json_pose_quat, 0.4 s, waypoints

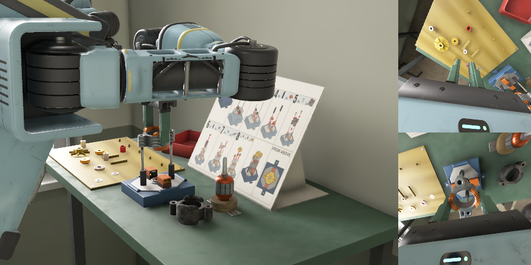R 395 -35 141, 1 0 -100, -10 -100 0, 63. L 422 249 162, 0 0 -100, 34 -94 0, 21. Base. Camera -297 -1055 500, 60 75 -28, 78 -63 0
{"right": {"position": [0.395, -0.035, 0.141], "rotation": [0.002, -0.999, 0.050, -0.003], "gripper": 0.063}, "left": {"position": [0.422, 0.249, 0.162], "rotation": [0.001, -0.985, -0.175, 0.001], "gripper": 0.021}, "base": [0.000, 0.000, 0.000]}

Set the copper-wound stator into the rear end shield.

{"right": {"position": [0.395, -0.035, 0.114], "gripper": 0.051}, "left": {"position": [0.422, 0.250, 0.162]}}
